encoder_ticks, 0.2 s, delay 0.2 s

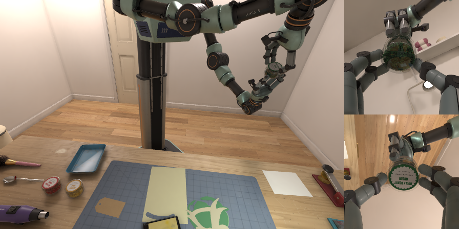R joints 73 -19 36 25 -112 -122, 614 62 416, -22 43 -87, -81 42 41, 48, tips 0 -31 145, 12 33 146, -12 34 146. L joints 31 -5 33 150 -92 -84, 609 77 377, 32 -45 83, -36 -87 -34, 39, tips 0 25 144, 12 -35 147, -12 -26 145. Torso joints 818. Camera 828 -587 542, -66 55 -51, 62 78 4
2875,1827,2457,2332,775,665,48,0,-31,145,12,33,146,-12,34,146,2403,1988,2419,3754,997,1090,39,0,25,144,12,-35,147,-12,-26,145,818

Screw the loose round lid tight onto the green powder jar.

2876,1826,2453,2329,784,818,23,0,-17,142,12,20,144,-12,18,143,2400,1986,2428,3749,996,1078,23,0,-2,132,12,-6,139,-12,-3,138,818
